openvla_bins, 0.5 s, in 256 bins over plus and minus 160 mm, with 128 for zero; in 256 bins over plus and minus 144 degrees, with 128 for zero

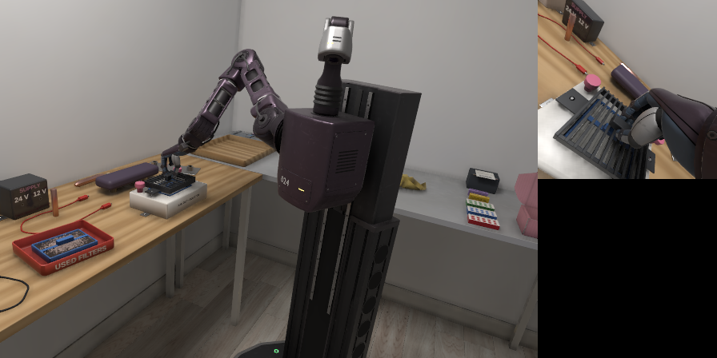R -325 -14 1247, -14 93 34, -90 -27 35, 9, tips 13 26 104, 20 47 106, 5 47 105, -8 35 47, -18 35 43. Base. Camera 543, 11 -93 -34

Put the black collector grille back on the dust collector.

128 132 129 128 128 128 0 128 128 128 128 128 128 128 128 128 128 128 128 128 128 128 128 128 128
